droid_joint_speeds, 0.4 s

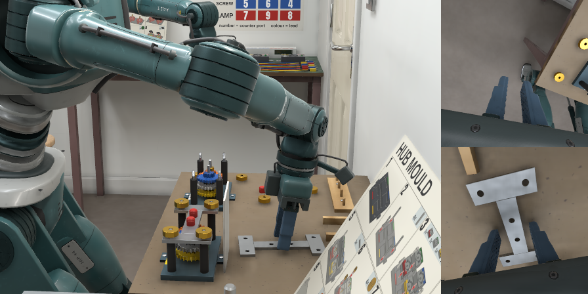R joints 80 38 -106 95 -93 73 -120, 424 -174 20, -15 0 -99, -4 -100 0, 42. L joints 93 86 -100 133 -95 84 -132, 311 332 150, 1 0 -100, 2 -100 0, 20. Torso joints 396. Base. Camera 248 -1188 485, 6 96 -28, 100 -7 -1

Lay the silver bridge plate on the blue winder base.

[-0.02, -0.01, -0.01, -0.03, -0.01, -0.02, -0.01, 1.00, 0.00, 0.00, 0.00, 0.00, 0.00, 0.00, 0.00, 0.82, 0.000, 0.000, 0.000, 0.000]
